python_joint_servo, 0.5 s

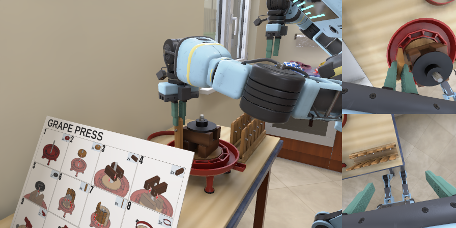R joints 159 32 -89 99 -53 105 -107, 412 -130 1175, 0 0 -100, 0 -100 0, 110. L joints 138 60 -95 87 99 -100 -2, 538 412 1008, 0 0 -100, -50 -87 0, 11. Torso joints 368. Base. Camera 149 1008 1264, 55 -78 -31, -82 -57 -1
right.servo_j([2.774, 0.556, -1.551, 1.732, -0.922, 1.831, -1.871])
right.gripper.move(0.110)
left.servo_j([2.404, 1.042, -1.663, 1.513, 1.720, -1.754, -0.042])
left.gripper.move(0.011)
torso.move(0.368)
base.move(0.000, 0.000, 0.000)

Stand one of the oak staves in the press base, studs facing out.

left.servo_j([2.358, 1.061, -1.667, 1.549, 1.700, -1.707, -0.020])
left.gripper.move(0.000)
